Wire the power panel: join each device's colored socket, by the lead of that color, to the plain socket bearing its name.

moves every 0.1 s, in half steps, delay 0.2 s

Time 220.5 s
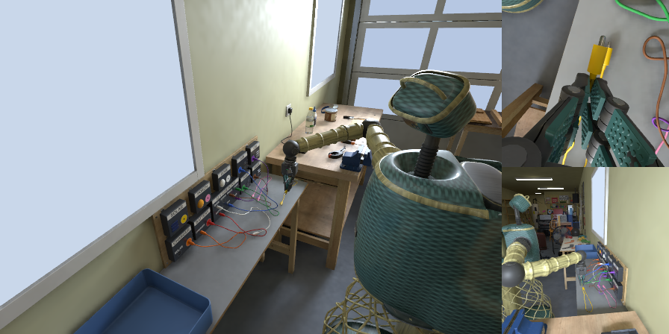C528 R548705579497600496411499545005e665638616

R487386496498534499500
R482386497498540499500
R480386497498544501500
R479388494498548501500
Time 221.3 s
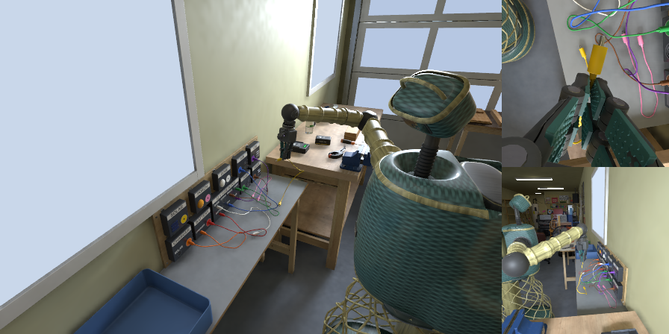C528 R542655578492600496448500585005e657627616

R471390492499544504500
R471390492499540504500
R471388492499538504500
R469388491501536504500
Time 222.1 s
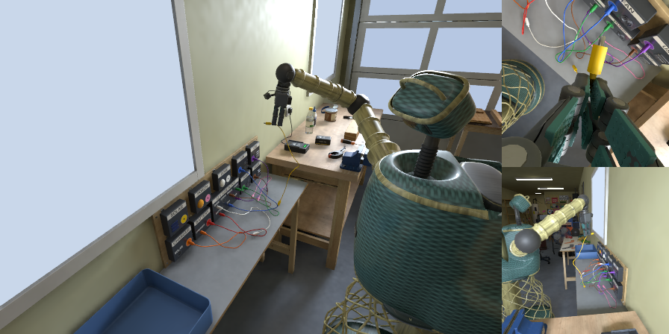C528 R530607576486599501507500600005e640602612

R449412443503520503500
R445432422501516502500e449412453
R442452409499512502500
R442470401
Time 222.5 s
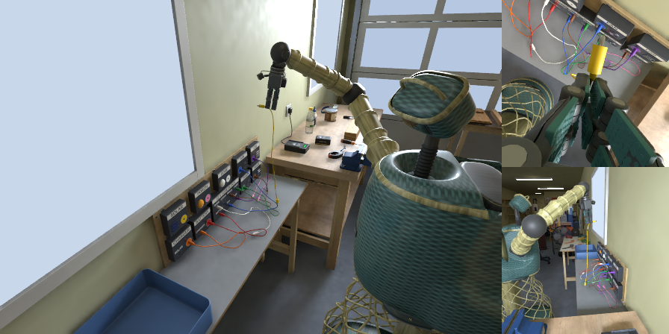C528 R521586568484599504525500597005e629585606

R443486397499504502500e437448456
R444496395500504500500e434454455
R444498395500504500500e432456452
R444500395e431458448
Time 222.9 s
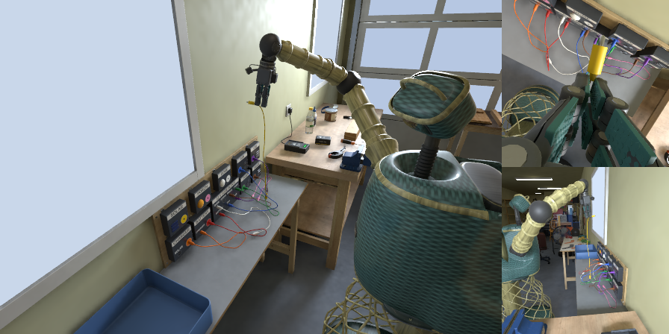C528 R508578548483598506531500595005e616570595

R442502393498504499500e431460444
R444504395498506499500e429464441
R442508395498506499500e428468437
R443516397498506499500e428474437
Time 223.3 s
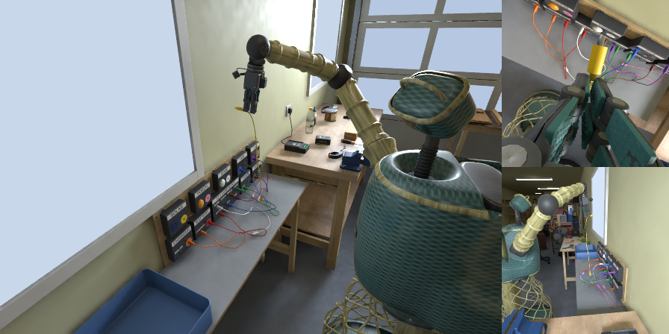C528 R496578526484599506534499594005e601560583

R445524398499506498500e428480437
R448536403499506498500e432486440
R447550405499506498500e433494442
R450560411497506497500e434502446
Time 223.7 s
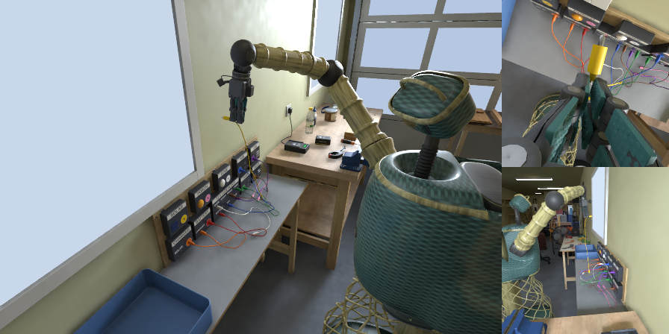C528 R484581503487599506539499592005e585554569

R453570414e437508451
R457576422498504499500e439514456
R461582425499506498500e439518458
R461584429497506497500e441522459
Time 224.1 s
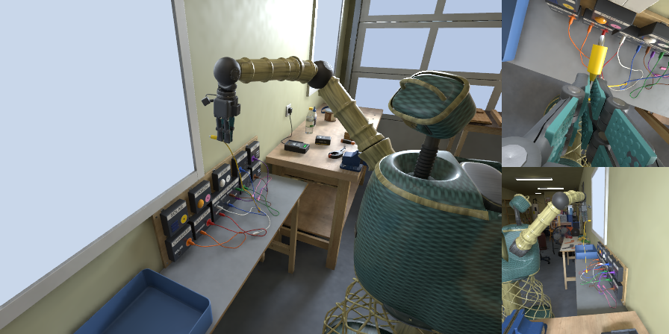C528 R473594484489599506542499591005e571554557

R461588431497504497500e441526459
R463590432497504497500e441528457
R465588432e442530455
R465590432498502499500e442534453
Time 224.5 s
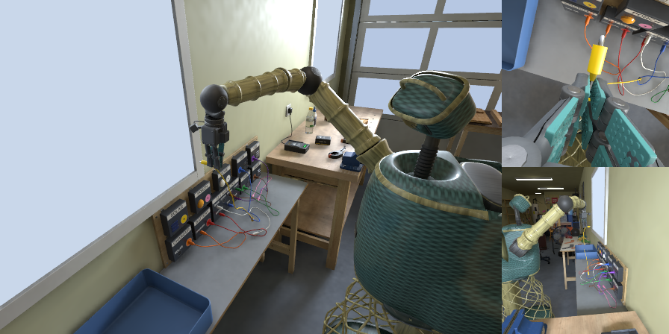C528 R464612468492600505546499589005e557558547

R463590432498502499500e443536451
R462588434498502499500e443538449
R464592434e444542447
R466592437498500499500e446546448
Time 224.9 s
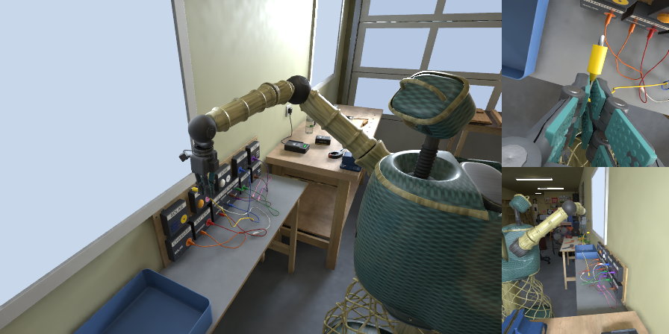C528 R456631454494600504548500588005e545565536

R467594439e448550448
R464598449498500499500e451554453
R466604459e455556459
R468610474e460560470
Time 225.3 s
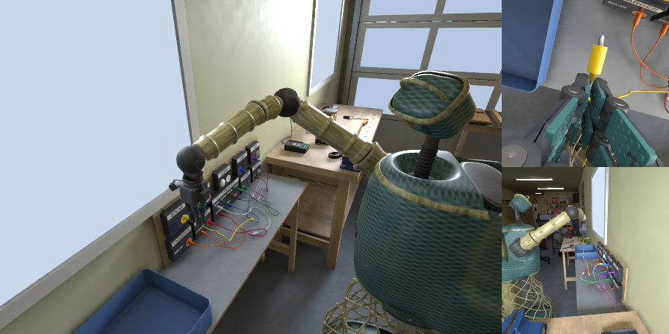C528 R449651440495600503548500588005e533575525

R472612490e465560482
R473612513e471560498
R479610532e478558513
R485608548e485554525
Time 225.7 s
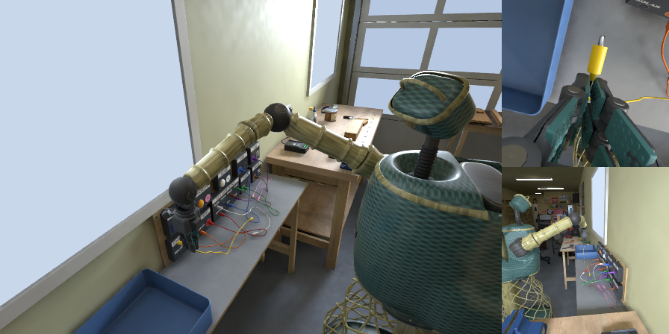C528 R442675433496600503548499588005e524588517

R492602558500502500500e492550535
R501594571e500542546
R505586578501502502500e505534551
R498568574501504502500e506528545
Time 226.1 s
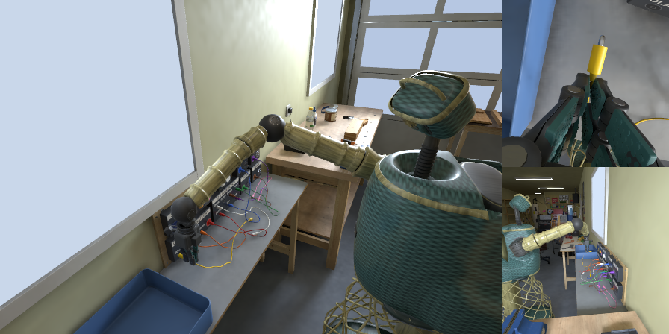C528 R438698442496600503549500587005e520600521

R487556563e503532534
R480538542e501526519
R481520524
R489506509
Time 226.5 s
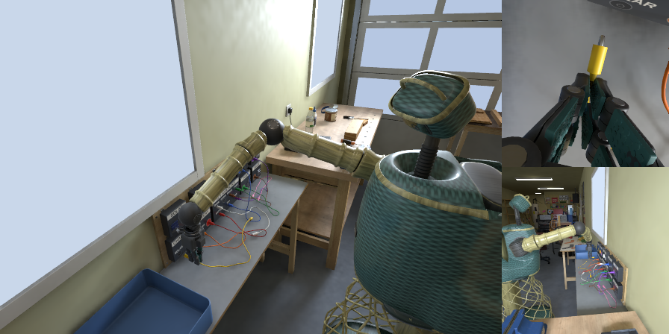C528 R437713458495600503550500586005e521607530

hold
R500500500499500502500
hold
R500498500
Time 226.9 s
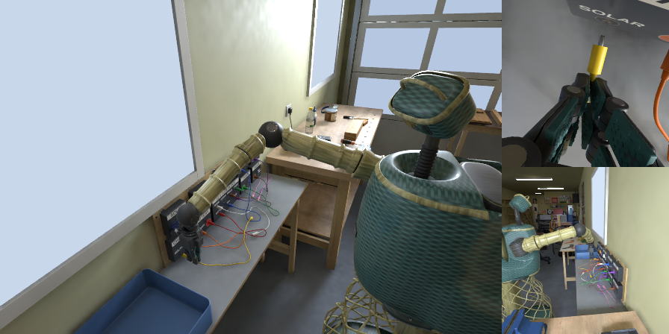C528 R435716461495600503550499586005e520610531

hold
R492500500500502500500
R485502500500504500500
R485502502
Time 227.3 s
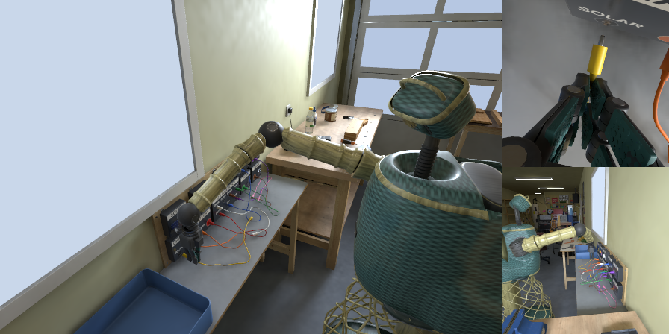C528 R435716461494600503550500586005e520609531

R486500505
R488498505
R488498505
R486500506
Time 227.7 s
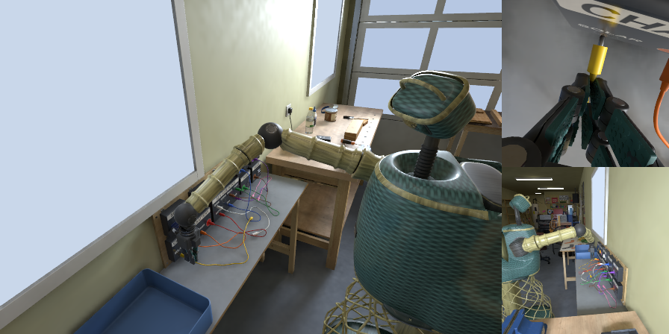C528 R432717462495600503552500586005e519611530

R485500508
R485500510
hold
hold
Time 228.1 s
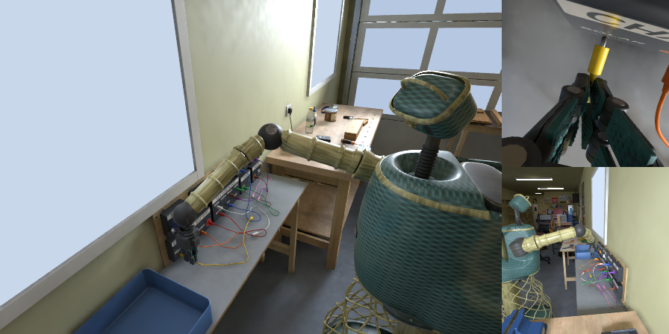C528 R431717461496600502552500586005e519612529

R494498507502500507500
R503496503504498509500e505484505
R506496500
hold
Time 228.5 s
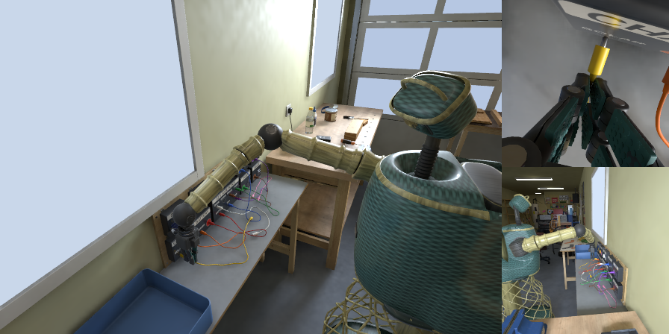C528 R431716461495600503552500586005e519611529

R500498500502500501500
R496500501
R493500502
R491500504
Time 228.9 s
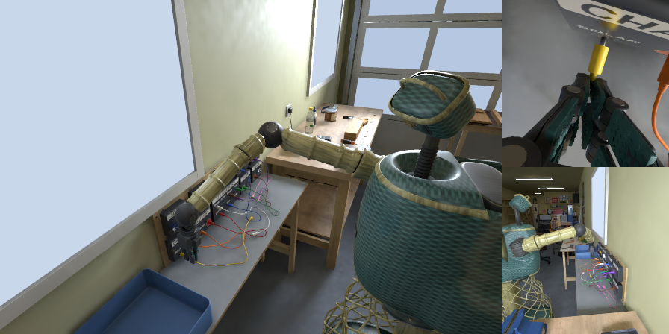C528 R432716462492600504551500586005e520610530

R490500506
R488502505
hold
hold
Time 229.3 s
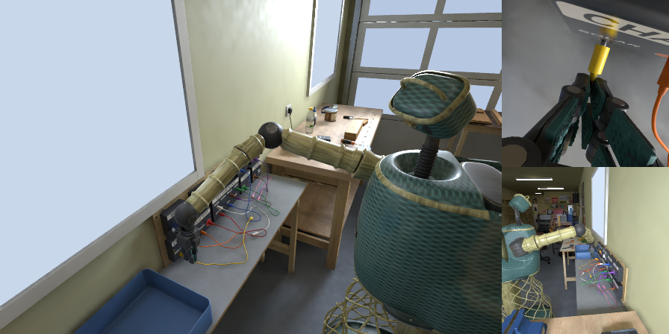C528 R431716462493600504551500586005e519610529

hold
R499500502504500507500
R509498498507500512500
R509498496506500510500
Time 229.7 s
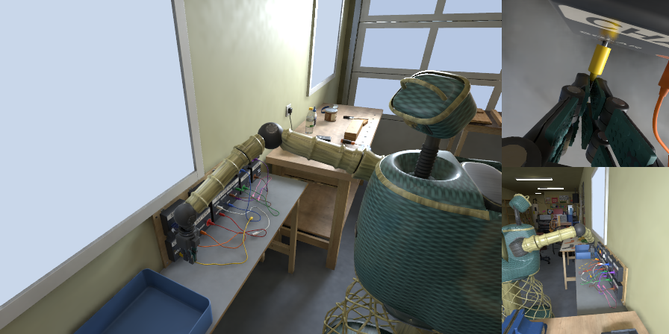C528 R431716462493600504551500586005e519610529

hold
R502498499
R495498503
R493498504
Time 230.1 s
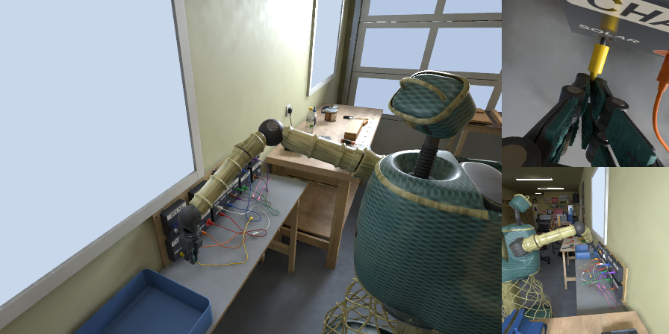C528 R432716461487599508551500586005e520606528

R490500506498500499500
R488500505497498497500
R488500507497498495500
Re498514506
